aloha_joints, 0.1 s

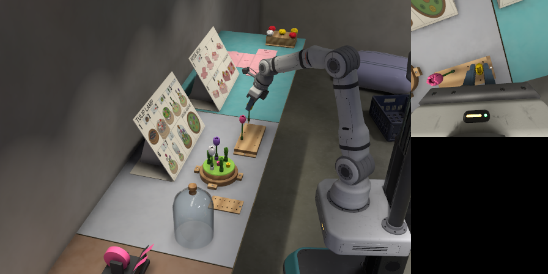R joints 48 13 106 11 42 -29, 443 -387 128, 32 -16 -94, -45 -89 0, 18. Torso joints 332. Camera 546 1463 1209, 4 -83 -56, -100 -4 -1
[0.845, 0.229, 1.846, 0.197, 0.739, -0.506, 0.16, 0.332]

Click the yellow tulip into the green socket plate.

[0.798, 0.128, 1.927, 0.171, 0.752, -0.441, 0.15, 0.332]
